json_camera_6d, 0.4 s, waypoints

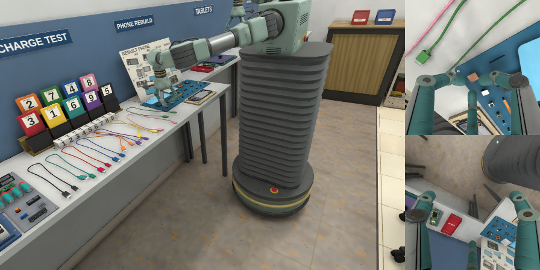R 233 -679 1444, 8 84 54, -54 49 -68, 142, tips 0 -82 147, 71 41 147, -71 41 147. L -197 -171 1185, 8 84 54, -84 -23 50, 26, tips 0 21 133, 18 -11 133, -18 -11 133. Base. Camera 1310, -8 -84 -54
{"right": {"position": [0.233, -0.679, 1.444], "rotation": [0.837, 0.236, -0.494, -0.541, 0.491, -0.683], "gripper": 0.142, "thumb": [0.000, -0.082, 0.147], "index": [0.071, 0.041, 0.147], "middle": [-0.071, 0.041, 0.147]}, "left": {"position": [-0.197, -0.171, 1.185], "rotation": [-0.543, 0.492, -0.680, -0.835, -0.235, 0.497], "gripper": 0.026, "thumb": [0.000, 0.021, 0.133], "index": [0.018, -0.011, 0.133], "middle": [-0.018, -0.011, 0.133]}, "base": [0.000, 0.000, 0.000]}

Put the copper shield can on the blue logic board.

{"right": {"position": [0.233, -0.679, 1.444], "rotation": [0.837, 0.235, -0.494, -0.541, 0.491, -0.683], "gripper": 0.142, "thumb": [0.000, -0.082, 0.147], "index": [0.071, 0.041, 0.147], "middle": [-0.071, 0.041, 0.147]}, "left": {"position": [-0.196, -0.155, 1.196], "rotation": [-0.544, 0.492, -0.680, -0.835, -0.240, 0.494], "gripper": 0.026, "thumb": [0.000, 0.021, 0.133], "index": [0.018, -0.010, 0.133], "middle": [-0.019, -0.010, 0.132]}, "base": [0.000, 0.000, -0.001]}
